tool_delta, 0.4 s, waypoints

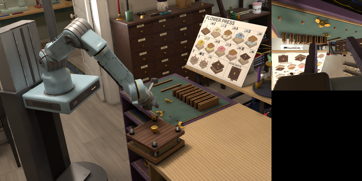R 22 701 1310, 40 72 57, -88 15 44, 52. Base. Camera 788, -4 42 90, 100 10 0

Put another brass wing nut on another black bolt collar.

R529512545528475545500 B500500500
